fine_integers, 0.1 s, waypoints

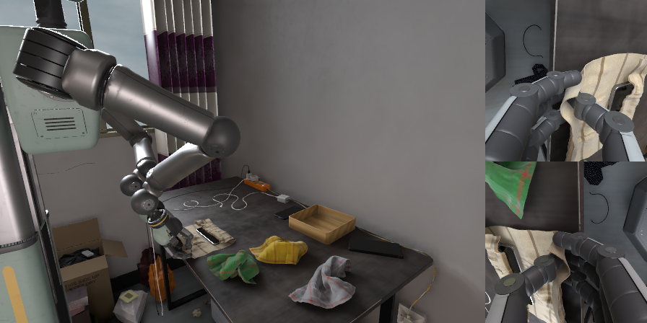R 316 -71 761, 46 6 -89, -88 -10 -46, 0, tips 0 -10 145, 23 -4 144, 0 5 148, -23 -5 144. L 296 115 761, 46 5 -89, 88 10 46, 0, tips 0 8 146, 23 6 144, 0 -7 149, -23 5 145. Base. Camera 146 -873 1255, 43 87 -23, 89 -45 -4
31642,-7056,76139,-20489,18267,-4366,0,0,-998,14531,2303,-405,14384,0,549,14847,-2303,-510,14437,29636,11487,76133,18488,20737,4987,0,0,821,14639,2303,627,14370,0,-740,14864,-2303,456,14470,0,0,0

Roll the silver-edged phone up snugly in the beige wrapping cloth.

31683,-7007,77292,-20377,18358,-4573,6,0,354,13903,2303,-353,14412,0,-693,14330,-2303,-611,14401,29115,11265,77310,18604,20618,5088,0,0,-720,13880,2303,655,14390,0,552,14374,-2303,674,14365,73,-5,-2
